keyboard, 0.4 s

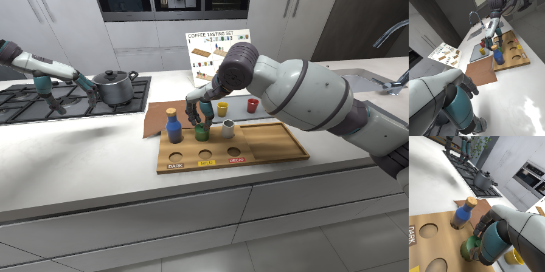R -14 353 463, 0 100 1, -71 0 71, 32, tips 22 31 153, 30 83 154, 5 84 154. L -425 281 465, 0 100 0, -82 0 -58, 64, tips 22 -16 153, 30 -101 154, 6 -100 154. Base. Head 0 42. Camera 1360, 0 67 74, 100 0 0

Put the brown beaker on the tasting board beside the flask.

R> d38 r37 w24 k1 e1 z25 thumb 0 -14 0 index 0 14 0 middle 0 14 0 L> x1
